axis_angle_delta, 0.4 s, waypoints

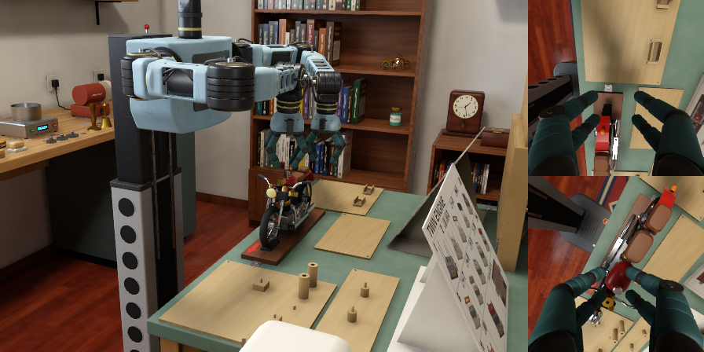R 326 -11 1007, -4 5 -100, 86 51 -1, 25, tips 19 -20 131, 19 21 131, -19 21 131, -19 -21 131. L 359 226 966, 0 0 -100, 100 5 0, 47, tips 19 31 131, 19 -31 131, -19 -30 131, -19 31 131. Base. Camera 803 -1242 1370, -38 88 -29, 91 40 2

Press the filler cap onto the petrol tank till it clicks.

right position: -1.6 -1.0 0.0; rotation: -0.76 0.65 -0.05 0.1; gripper: 2.5; thumb: 0.0 0.0 0.0; index: 0.0 0.0 0.0; middle: 0.0 0.0 0.0; ring: 0.0 0.0 0.0
left position: 0.0 0.0 0.0; rotation: -0.91 -0.41 -0.07 0.3; gripper: 4.6; thumb: 0.0 0.0 0.0; index: 0.0 0.0 0.0; middle: 0.0 0.1 0.0; ring: 0.0 0.0 0.0
base: -0.1 0.0 0.0
